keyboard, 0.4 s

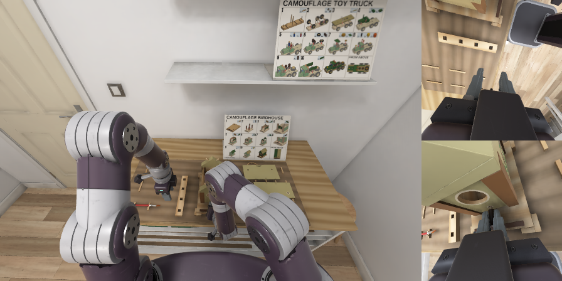R 9 807 376, -23 66 71, 94 35 -2, 12. L -180 649 357, 0 100 0, -1 0 -100, 36. Base. Camera 863, 0 69 73, 100 0 0

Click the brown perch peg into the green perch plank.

R> w3 x12
